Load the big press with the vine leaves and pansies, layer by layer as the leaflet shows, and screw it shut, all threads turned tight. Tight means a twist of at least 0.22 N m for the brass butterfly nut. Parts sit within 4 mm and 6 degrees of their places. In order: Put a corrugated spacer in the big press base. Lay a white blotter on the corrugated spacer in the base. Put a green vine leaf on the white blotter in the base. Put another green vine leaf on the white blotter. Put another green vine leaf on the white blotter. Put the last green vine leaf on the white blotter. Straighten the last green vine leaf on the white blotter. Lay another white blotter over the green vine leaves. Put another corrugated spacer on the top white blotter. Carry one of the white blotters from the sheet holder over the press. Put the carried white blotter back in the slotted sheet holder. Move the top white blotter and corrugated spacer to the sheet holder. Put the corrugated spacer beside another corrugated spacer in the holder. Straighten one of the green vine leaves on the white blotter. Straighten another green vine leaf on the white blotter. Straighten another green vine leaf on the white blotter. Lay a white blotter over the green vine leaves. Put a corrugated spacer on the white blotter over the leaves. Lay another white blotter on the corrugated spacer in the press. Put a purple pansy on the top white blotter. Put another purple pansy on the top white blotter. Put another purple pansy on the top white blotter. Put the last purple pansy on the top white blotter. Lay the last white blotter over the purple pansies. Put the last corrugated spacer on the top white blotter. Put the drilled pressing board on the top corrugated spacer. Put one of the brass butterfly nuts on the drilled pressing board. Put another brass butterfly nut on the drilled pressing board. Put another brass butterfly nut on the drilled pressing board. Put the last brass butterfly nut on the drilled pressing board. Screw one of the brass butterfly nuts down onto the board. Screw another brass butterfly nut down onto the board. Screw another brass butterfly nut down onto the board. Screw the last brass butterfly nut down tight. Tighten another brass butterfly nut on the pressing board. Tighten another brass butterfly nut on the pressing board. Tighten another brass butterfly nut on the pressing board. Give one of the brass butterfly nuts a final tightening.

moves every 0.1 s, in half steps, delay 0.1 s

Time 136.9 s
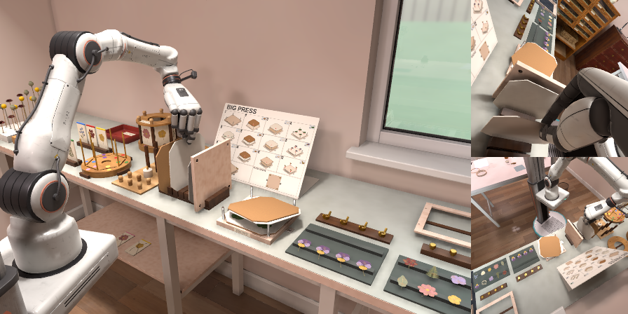C523 R454612557492600497561503421000t519555677i524572676m509564589r486561580l469559573e399527487

hold
R496510493503500497500
R493522487504500496500
R495522489504500496500
R497516494
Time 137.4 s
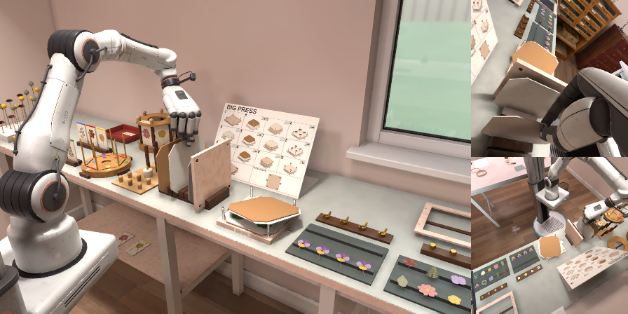C523 R454614556493600498561503421000t519555677i524572676m509564589r486561580l469559573e398526485

hold
hold
R500498497
hold
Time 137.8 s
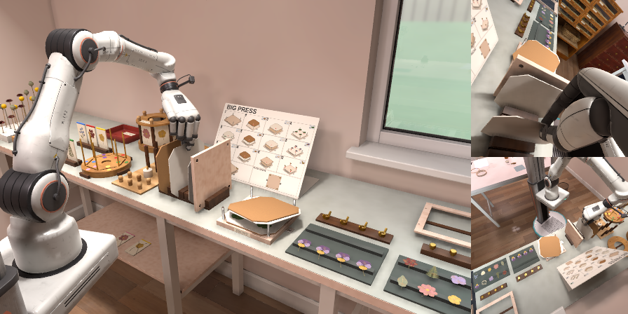C523 R454617556494600500561503421000t519555677i524572676m509564589r486561580l469559573e398525485

Rt501508498i501492497
Rt500503499i500497499
Rt500499500i500501500
Rt500499500i500501500
Rt501499500i500502500
Rt501498500i500503500
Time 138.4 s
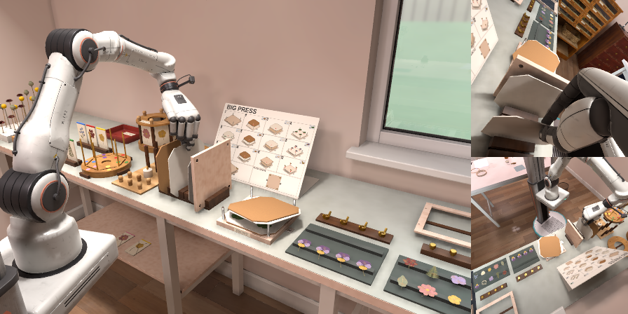C523 R454617556494600500561503421000t518553677i524574676m509564589r486561580l469559573e398525485

Rt501494499i499507500m500499502r500499502l500499502
Rt501492499i498512501m500501505r500498506l500498505
Rt501494500i498510502m500499507r500498505
Rt502498500m500498511r500498510l501498508
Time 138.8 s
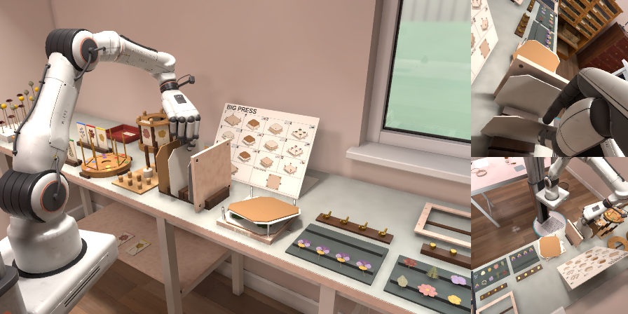C523 R454617556494600500561503421006t519546676i523583677m509564593r486559584l469557576e398525485

Rr500499507
Ri500501500m500501505r500499506l501499506
R499494499m500500503r500500503
R499486499m500500503
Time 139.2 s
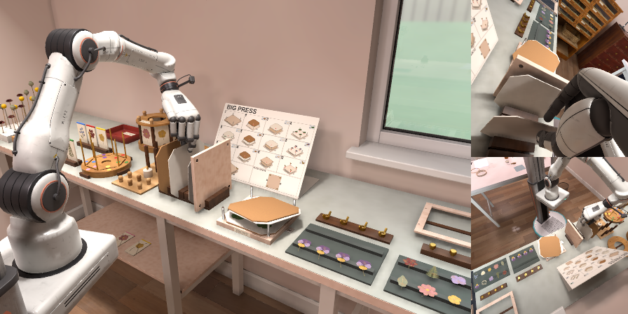C523 R454617556494600500561503421008t521546676i522587678m509563602r486557592l470556583e398525485

R500474497
R502458496
R504442493500500503500
R513434476503500509500
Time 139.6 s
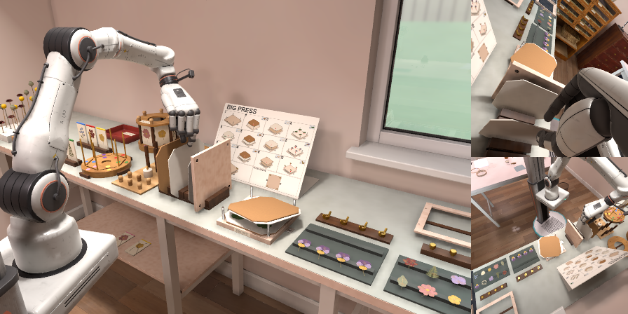C523 R454610556494600500561504421007t521546676i522587678m509562605r486557593l470556584e398525483

R527434456504502519500
R546446432512504536500
R562460417520508550500
R571476406529512555500
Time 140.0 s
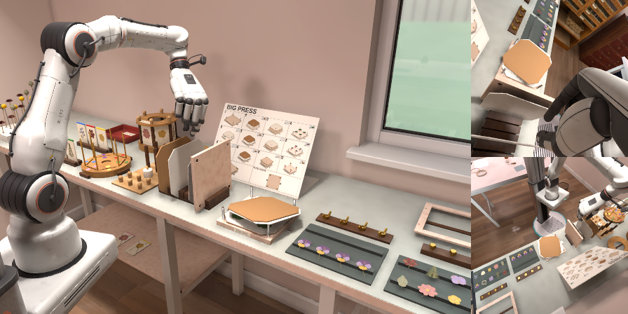C523 R460597545475597506557520420008t521546676i522587678m509562605r486557593l470556584e401521476

R568490406537516551500
R565500403541522541500
R563506400546528534500
R556518401549536526500
